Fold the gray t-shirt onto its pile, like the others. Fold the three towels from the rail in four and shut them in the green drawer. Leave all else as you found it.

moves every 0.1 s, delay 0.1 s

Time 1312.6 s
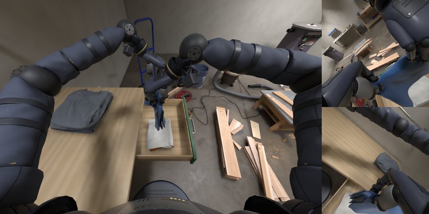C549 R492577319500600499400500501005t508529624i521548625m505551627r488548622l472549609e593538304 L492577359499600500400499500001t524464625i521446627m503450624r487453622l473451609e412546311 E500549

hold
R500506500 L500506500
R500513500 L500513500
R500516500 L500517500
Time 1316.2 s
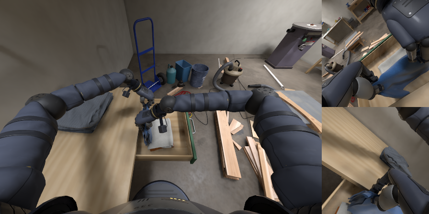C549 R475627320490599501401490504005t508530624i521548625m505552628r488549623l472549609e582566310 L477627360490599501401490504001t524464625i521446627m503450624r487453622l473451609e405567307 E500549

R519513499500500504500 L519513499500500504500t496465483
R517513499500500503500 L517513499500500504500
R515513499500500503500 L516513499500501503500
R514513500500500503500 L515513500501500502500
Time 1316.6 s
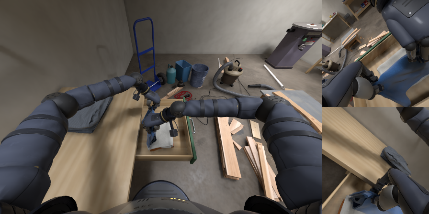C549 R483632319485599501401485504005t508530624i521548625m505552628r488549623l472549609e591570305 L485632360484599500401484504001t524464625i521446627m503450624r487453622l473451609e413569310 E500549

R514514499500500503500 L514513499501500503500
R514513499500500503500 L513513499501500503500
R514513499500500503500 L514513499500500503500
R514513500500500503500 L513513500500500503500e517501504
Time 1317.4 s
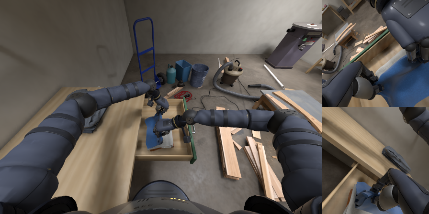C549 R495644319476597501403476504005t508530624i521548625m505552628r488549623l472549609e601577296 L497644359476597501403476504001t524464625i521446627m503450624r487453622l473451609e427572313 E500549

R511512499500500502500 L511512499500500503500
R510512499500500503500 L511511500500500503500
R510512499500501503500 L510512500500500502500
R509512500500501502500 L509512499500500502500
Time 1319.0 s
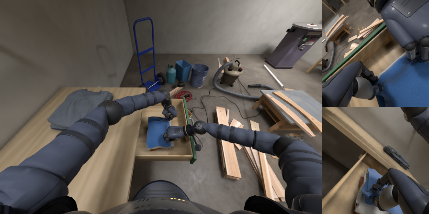C549 R508660318466594502406466504005t508530624i521548625m505552628r488549623l472549609e608593280 L509660359466594502406466504001t524464625i521446627m503450623r487453622l473451609e449581311 E500549

hold
hold
R503501500 L503500500t495466484
R506502500t509528490i499489495m499492494r500500498l499504501 L506501500499500500500t494475489i499516493m501500499r500495500l499495501
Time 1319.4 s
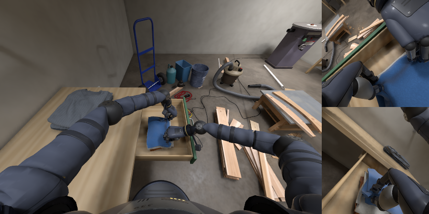C549 R508660318466594502406466504005t508530624i521548625m505552628r488549623l472549609e608593280 L509660359466594502406466504001t524464625i521446627m503450623r487453622l473451609e449581311 E500549

R507501500t508509497i500509501m499509499r499512500l498515501 L507501499t492495497i500499498m501488501r500487501l498484501
R507500500t507494500i499518501m499517497r499523501l500522500 L507499499t490512500i500485499m501483502r499479501l499478500
R506498500t507490501i499521501m501516498r501516499 L507497500t490515500i499484499m500486501r500478501l499482500
R505496500t505488501i498518499m501514498l501509499 L506496500t492516500i498484498m500486501r501487499l501490499
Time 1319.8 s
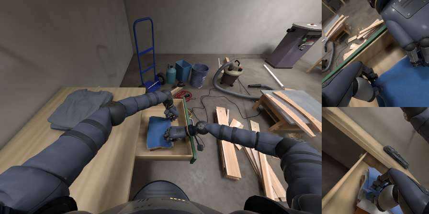C549 R511660318466594502406466504017t513530623i521561626m504564626r487565623l471566610e609593279 L512660358466594501406466504016t518468624i522438626m504437625r487437623l471434610e452581311 E500549

R504495500t502493501i500509499m500506500r501505498l501505499e504493501 L504495500t495511499i499492499m500493500l502495499
R503494500499500499500t500499500i500502499m500501500r500504500e503492502 L503495500t498505499i500498500
R502494500e502494502 L502495500500500499500t501499500i500502501
R501494500500500499500i500498500 L501495500t502497500
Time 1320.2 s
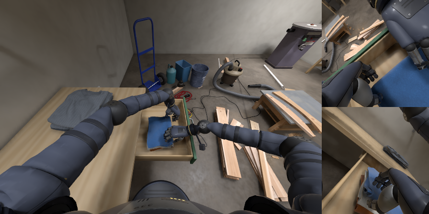C549 R512658318466594501406466504036t516521625i521573625m504572625r488572621l472573609e611591278 L514658358466594501406466504039t513482624i521427625m504428625r488428622l473426609e453580311 E500549

R501494499 L501494500500500499500t502496501i500501500
R501494499500500499500 L501493500500500499500
R501494500 L501493500500500499500
R501492500500500499500 L500492500500500499500
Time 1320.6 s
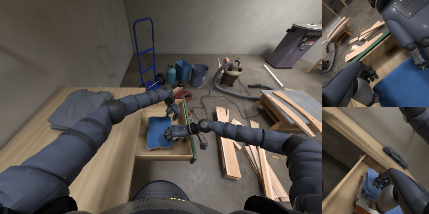C549 R513656318468595501405468504034t515522624i521571625m504571625r488572622l473574609e612588279 L515656358467595501406467504035t515478625i521429625m504428625r488428622l473426609e452579311 E500549

R500492500 L500492500500500499500
R500493500500500499500 L500492500500500499500
R500495500
hold
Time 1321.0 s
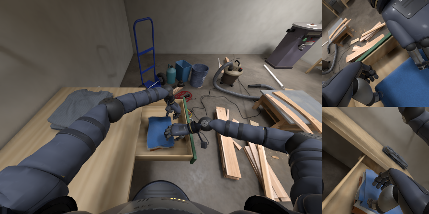C549 R513653318469595501405469504034t515522624i521571625m504571625r488572622l473574609e613586280 L515652359469595501405469504034t515477625i521428625m504428625r488428622l473426609e450578312 E500549

hold
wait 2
R501495500500500501500 L497492500500500498500
R502490501500500502500 L493485500500500496500
R502487501500500502500 L489480500500499494500
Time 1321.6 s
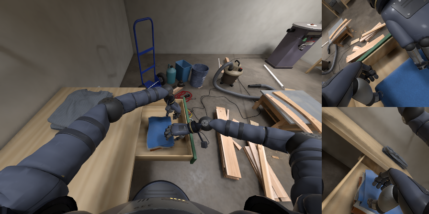C549 R513652318468595501405468504034t515522624i521571625m504571625r488572622l473574609e613585279 L515651358470595501405470504034t515477625i521428625m504428625r488428622l473426609e449577312 E500549

R503486501500500503500 L488478500500499493500
R505486502500500503500 L486477501500500493500
R507487502500500504500 L485478500499500493500
R509487502500500505500 L483478500499500493500e471492499
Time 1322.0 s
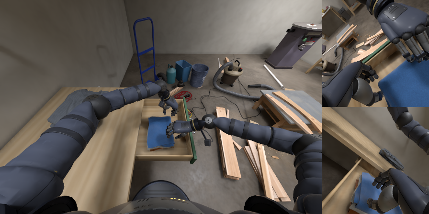C549 R515646319465594501407465504034t515522624i521571625m504571625r488572622l473574609e616584277 L510642359479598501402479504034t515477625i521428625m504428625r488428622l473426609e436575314 E500549

R511489502500500506500 L481478501500500493500
R512490502500500507500 L479480501500500493500
R514492503501500507500 L478482500499500494500
R515493503500500506500 L479483500499500494500
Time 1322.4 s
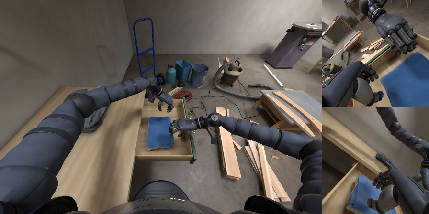C549 R519640320456590502410456504034t515522624i521571625m504571625r488572622l473574609e619585272 L502633359490599501401490504034t515477625i521428625m504428625r488428622l473426609e423572313 E500549

R516494503500500505500e506498491 L480485501499500494500
R515496502500500505500e505498492 L481488501499500495500
R513498502500500504500 L483491501500500496500
R507499501 L490495500
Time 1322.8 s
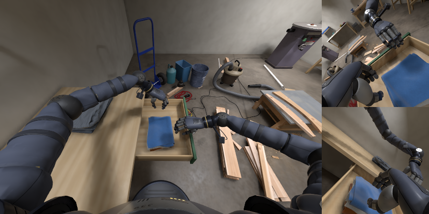C549 R526638321449586502414449504034t515522624i521571625m504571625r488572622l473574609e621584267 L494626359498600500400498504034t515477625i521428625m504428625r488428622l473426609e413572310 E500549

R502499500500500501500
hold
hold
Ri500501500
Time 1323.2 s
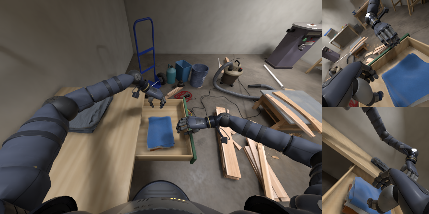C549 R527637321447585502415447504034t515522624i521571625m504571625r488572622l473574609e622585266 L491625359500600500400500504034t515477625i521428625m504428625r488428622l473426609e411572309 E500549

Rt515506500i501511501m500505502
Rt540526492i502535497m500522504r499512502l499504500
Rt551546477i504559482m500556496r497533500l495517498
Rt537561461i505557474m500571479r495559486l491532490
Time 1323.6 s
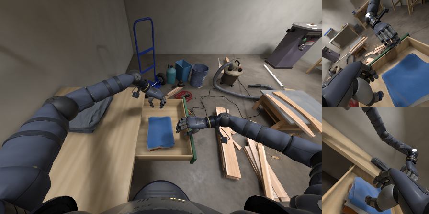C549 R527637321447585502415447504038t531528624i522584626m504578628r488574622l472574609e622585266 L491625359500600500400500504034t515477625i521428625m504428625r488428622l473426609e411572309 E500549

R500500500t502562454i503536477m500557474r496557476l490540481
Rt489541469i502516485r498534481l493531480
Rt486520485i501505494
Rt493505497i501503496m500503496r499507494l498507492
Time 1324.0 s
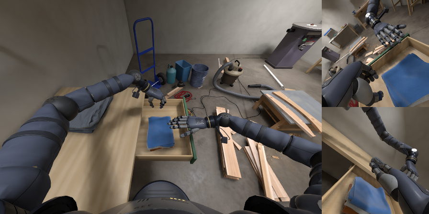C549 R527637321447585502415447504032t563599577i526640601m504651606r483638604l462616593e622585266 L491625359500600500400500504034t515477625i521428625m504428625r488428622l473426609e411572309 E500549

Ri500502498 L499499499
R499502501r499504495 L494495496500498499500
R498503503500500499500t499500500r500502498 L489489493500495499500
R497504504r500500499 L486486490500494498500
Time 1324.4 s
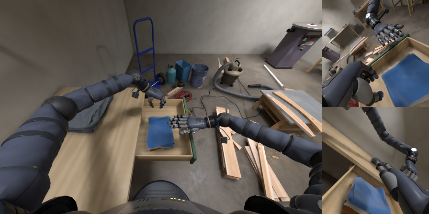C549 R527638321447585502415447504030t556604574i527644596m504653602r482645598l460623585e621585266 L490624359501600500400501503034t515477625i521428625m504428625r488428622l473426609e409572308 E500549

R496504505500500499500r500499500 L485486489500493498500
R496505506500500499500r500500499 L485486488500493498500
R496506507500500499500r500499500 L484484488500493498500e476489488
R495506507500500498500r500504495 L483484487500492498500
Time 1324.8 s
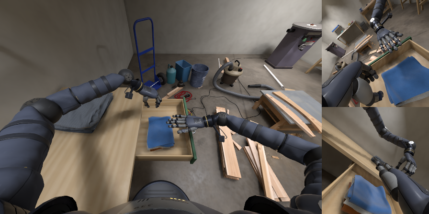C549 R526640324448586502414448504030t555604574i527644596m504653602r483641602l460623585e620586268 L484618354503600501400503492034t515477625i521428625m504428625r488428622l473426609e399569303 E500549

R494506508 L482485486500491498500
R493506510500500499500 L481486486499491498500
R493507511500500499500 L481486485499491498500
R492507511500500498500 L481488485500491498500
